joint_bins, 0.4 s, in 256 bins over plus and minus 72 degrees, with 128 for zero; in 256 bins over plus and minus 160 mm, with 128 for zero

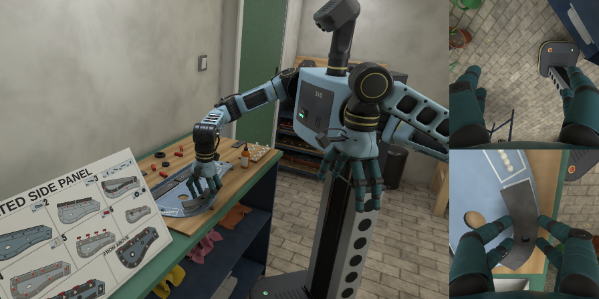R joints 63 17 -76 86 -116 93 108, 470 -28 876, 0 0 -100, -72 70 0, 31, tips 19 -22 131, 19 25 131, -19 25 131, -19 -23 131. L joints 104 107 -73 130 -73 115 -63, 272 411 1123, 0 0 -100, 0 -100 0, 112, tips 19 66 131, 19 -66 131, -19 -66 131, -19 66 131. Torso joints 724. Base. Camera 699 900 1444, -28 -88 -38, -96 28 5

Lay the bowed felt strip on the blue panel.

126 128 126 126 126 125 128 37 128 128 128 128 128 128 128 128 128 128 128 128 128 128 128 128 128 128 128 255 128 128 128 128 128 128 128 128 128 128 128 128 128 128 128 128
